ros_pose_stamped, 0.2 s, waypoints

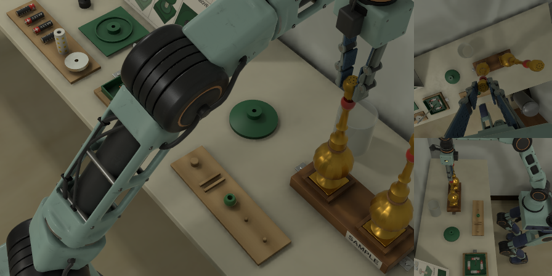R 570 -26 314, -1 0 -100, -4 -100 0, 28. Base. Camera -34 -475 1087, 36 50 -79, 81 -58 0
pose: {position: {x: 0.5701, y: -0.0264, z: 0.3140}, orientation: {x: 1.000, y: -0.021, z: -0.003, w: 0.001}}
gripper: {position: 0.0278}
base: {forward: 0.0000, left: 0.0000, turn_left: 0.000}

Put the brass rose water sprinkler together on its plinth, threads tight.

pose: {position: {x: 0.5701, y: -0.0264, z: 0.3101}, orientation: {x: 1.000, y: -0.021, z: -0.002, w: 0.000}}
gripper: {position: 0.0000}
base: {forward: -0.0001, left: 0.0000, turn_left: 0.000}
